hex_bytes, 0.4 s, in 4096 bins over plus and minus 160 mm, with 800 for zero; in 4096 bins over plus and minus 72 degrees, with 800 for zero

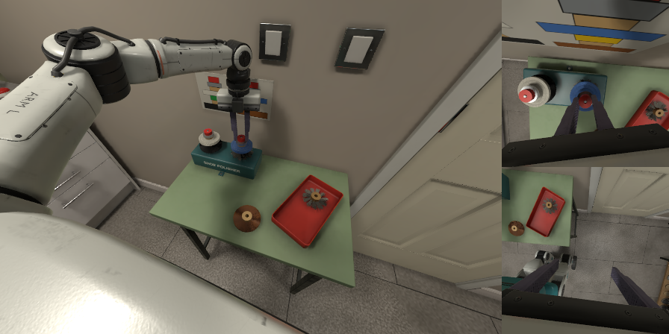R 383 173 34, 0 100 0, 93 0 -38, 128. L -35 383 502, 0 100 0, 100 0 -9, 30. Base. Head 22 48. Camera 546, 0 74 67, 100 0 0

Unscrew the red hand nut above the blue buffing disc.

8008008008008008000008008008008038012B6FFF800800800800800
